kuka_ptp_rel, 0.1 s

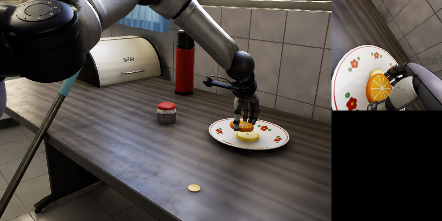R joints 116 26 -50 84 -80 33 94, 417 -569 811, -4 4 -100, 79 -61 -5, 61, tips 12 1 105, 18 74 105, 3 75 106, -10 69 102. Torso joints 715. Camera -427 -320 1156, 94 -4 -34, -4 -100 1

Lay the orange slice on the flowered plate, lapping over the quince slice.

PTP_REL {A1 -4.89, A2 2.62, A3 -0.31, A4 -9.43, A5 -3.75, A6 2.57, A7 8.22}
GRIP(46.0)
